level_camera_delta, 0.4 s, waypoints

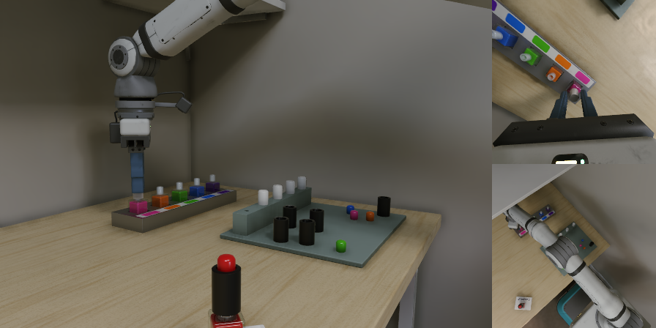R -196 149 755, 0 100 0, 20 0 -98, 25. Camera 225, 0 14 99, 100 -1 0

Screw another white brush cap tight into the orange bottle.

R537479498500485500500
